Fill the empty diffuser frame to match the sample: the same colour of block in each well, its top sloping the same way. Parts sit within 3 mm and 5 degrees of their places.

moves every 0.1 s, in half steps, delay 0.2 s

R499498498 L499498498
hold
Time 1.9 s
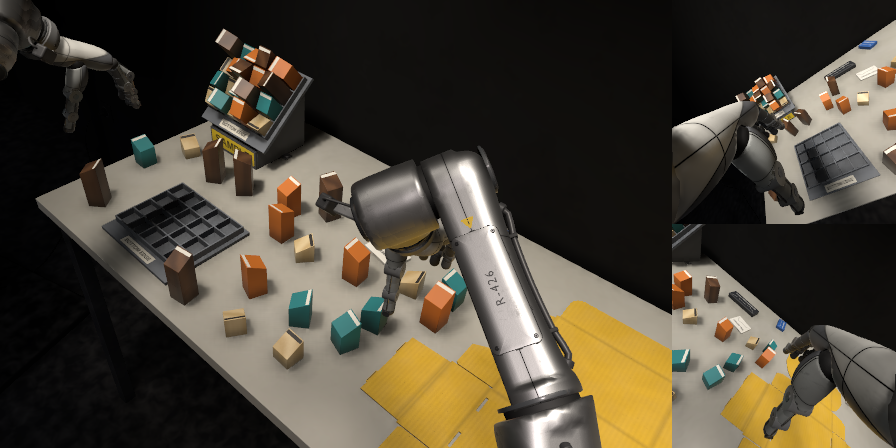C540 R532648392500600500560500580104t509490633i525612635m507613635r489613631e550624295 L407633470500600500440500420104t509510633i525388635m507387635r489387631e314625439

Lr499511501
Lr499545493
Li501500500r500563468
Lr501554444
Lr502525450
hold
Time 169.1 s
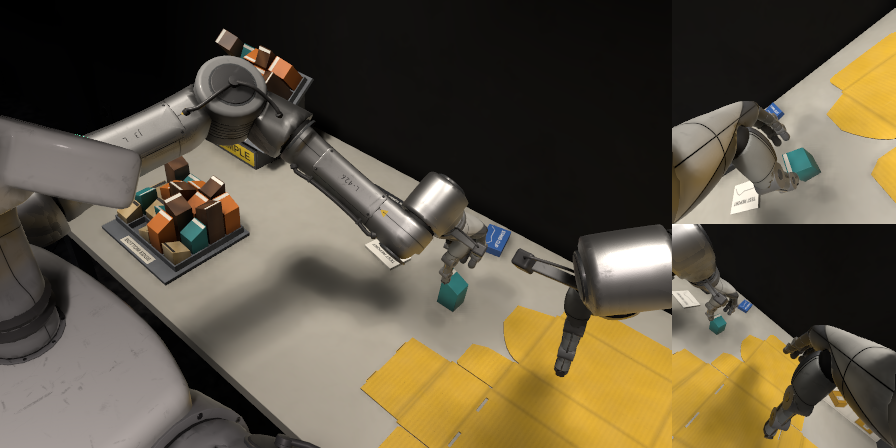C540 R583646369500600500560500580104t509490633i525612635m506613635r489613631e575611264 L566689439499600500432500426052t513483634i526415635m506415636r489456571e465609440

hold
hold
hold
L496498501
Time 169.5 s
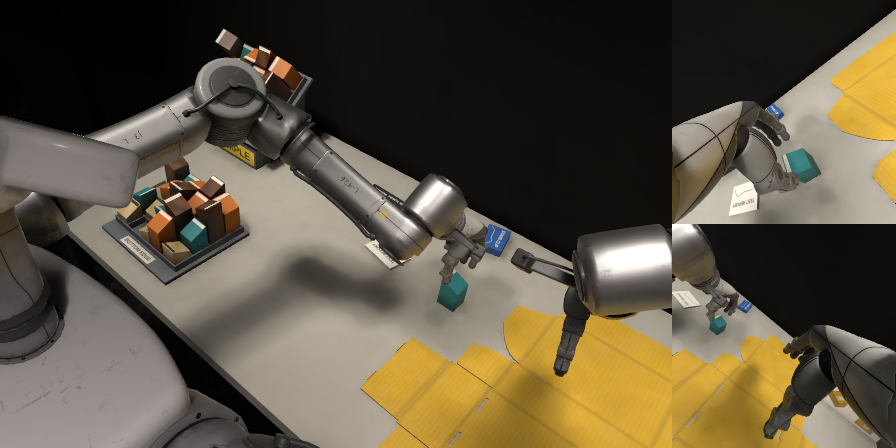C540 R583646369500600500560500580104t509490633i525612635m506613635r489613631e575611263 L566689440500600500432500426052t513483634i526415635m506415636r489456571e464609440

L494498502
hold
hold
hold
L497518499t501497500i500504500m500504500
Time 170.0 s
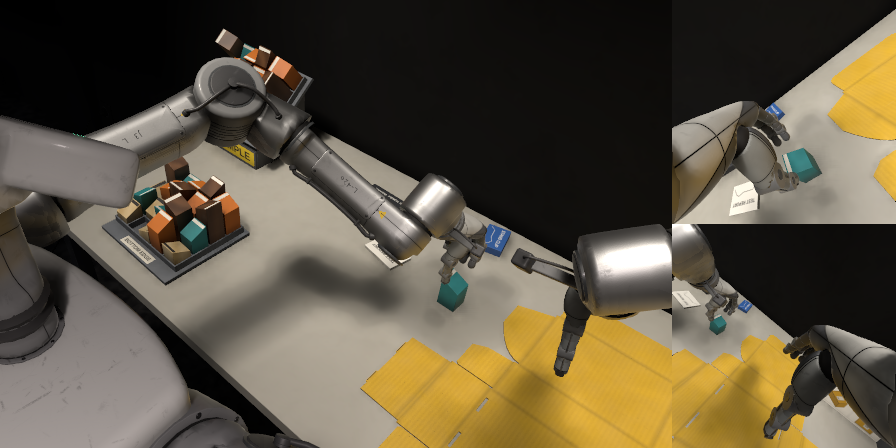C540 R583646369500600500560500580104t509490633i525612635m506613635r489613631e575611263 L565690440500600500432500426052t513483634i526415635m506415636r489456571e464609440

L497538499t501495500i500505500m500505500e509528495
L497544499i500505500m500505500e512528492
L497534499t501496500i500505500m500505500
L496518499500500500500t501497500i500505500m500505500
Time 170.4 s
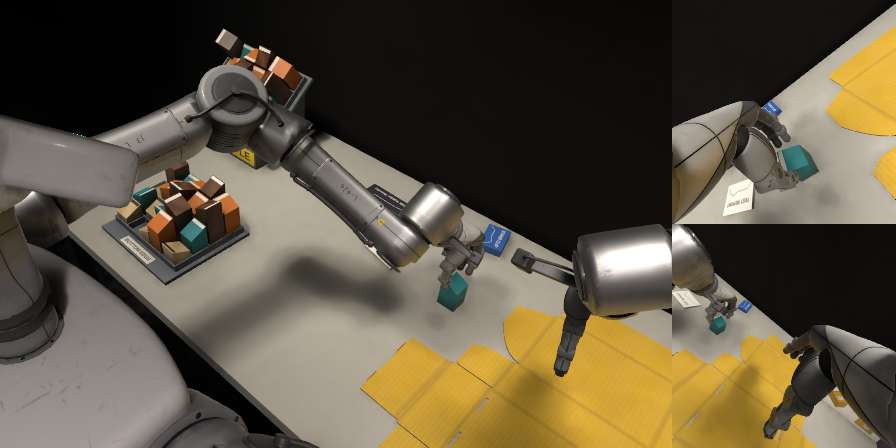C540 R583646369500600500560500580104t509490633i525612635m506613635r489613631e575611263 L566696440500600500432500426043t514479634i526420635m506420635r489456571e465613440

Lt501497500i500505500m500505500
Lt501497500i500505500m500505500
Lt500501500i500505500m500501500
Lt500494499i499503499m500503499
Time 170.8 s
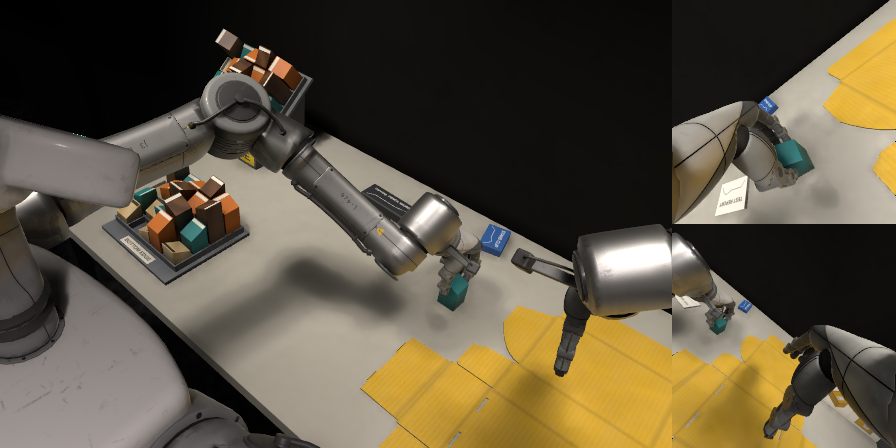C540 R583646369500600500560500580104t509490633i525612635m506613635r489613631e575611263 L565699440500600500432500426036t514477634i526425636m506425636r489456571e466614440

L496496499t502479495i499508497m500509496r500500497
L490484501t503466490i498514496m500515494
L479470505t503465488i498516495m500516493r500500497
L448454514t503466488i498517495m499517493r500500497
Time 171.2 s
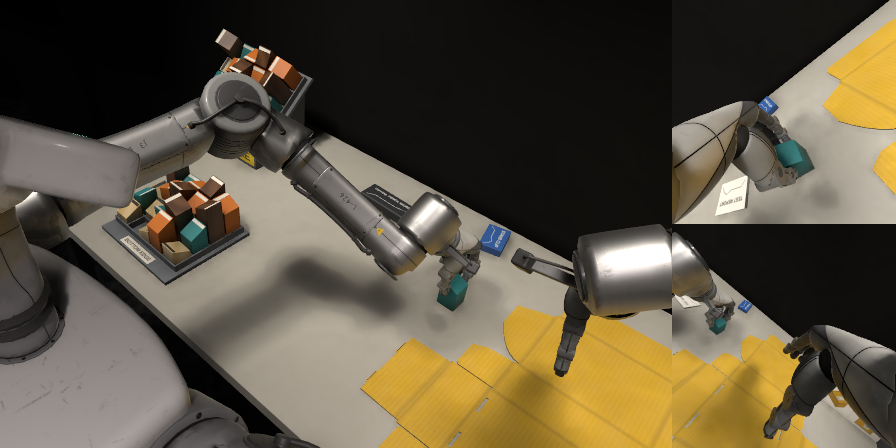C540 R583646369500600500560500580104t509490633i525612635m506613635r489613631e575611263 L565698440500600500432500426033t514475634i526427635m507426635r489456569e465613440

L418446520t503466488r500500497
L393444526t503466489i498518495r500500497e415438555
L379446529t503466488r500499497e404436552
L373448531t503466488r500499497e391448552
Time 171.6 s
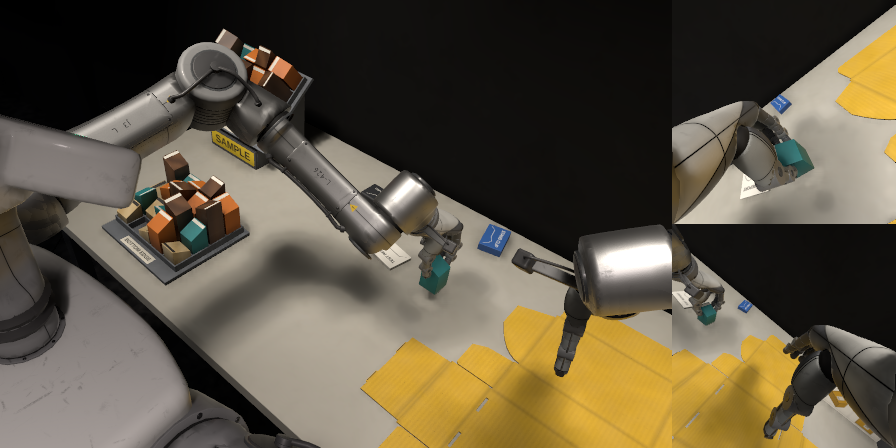C540 R583646369500600500560500580104t509490633i525612635m506613635r489613631e575611263 L550688444501600501432501426032t514474634i526427635m506426635r489456565e451603450

L371454532t503466488r500499497e387456545
L371460532t503466488r500499497e383458536
L370462534t503466488e379464529
L368462533t503466488r500499499e372468521
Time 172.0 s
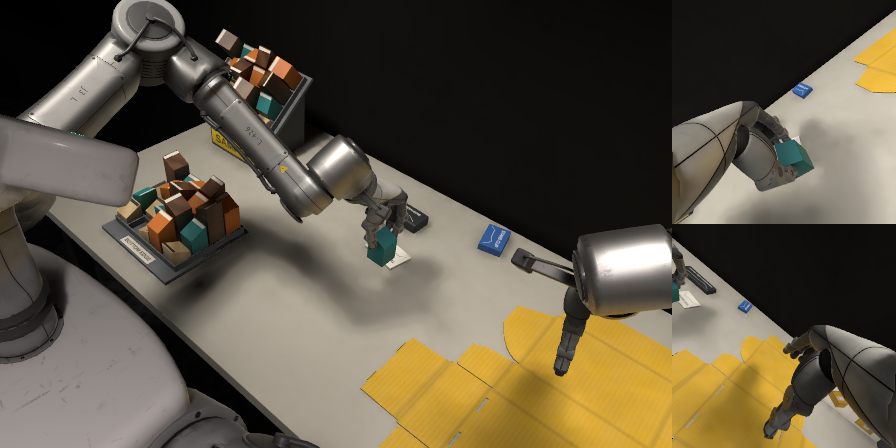C540 R583646369500600500560500580104t509490633i525612635m506613635r489613631e575611263 L523678451501600501432501427032t514475634i526427635m506426635r489455561e427593460

L368464533t503466488e367470512
L368468533499502503500t503466488e363476503
L368470533t503466488e360482493
L366472534t503466488e356488482
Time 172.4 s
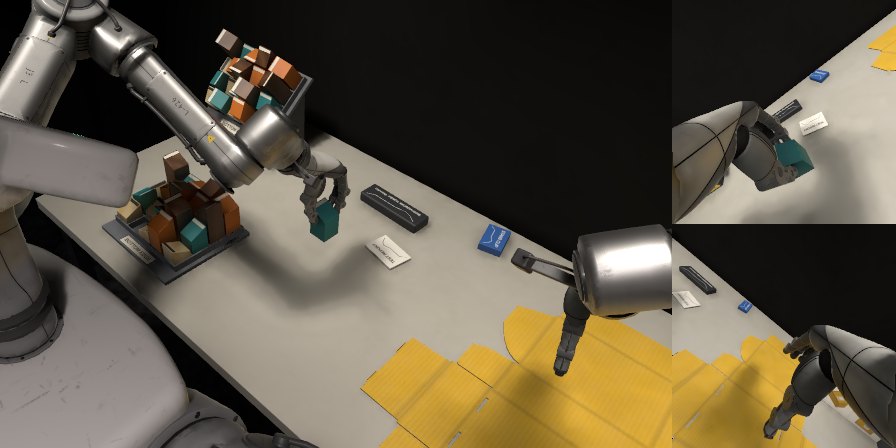C540 R583646369500600500560500580104t509490633i525612635m506613635r489613631e575611263 L496670458501600501432501427032t514475634i526427635m506426635r489454560e398587463

L366476534t503466488m500517494e355494472
L366478534t503466488e355500459
L364482534t503466488e355508448
L364486534t503466488e358516437
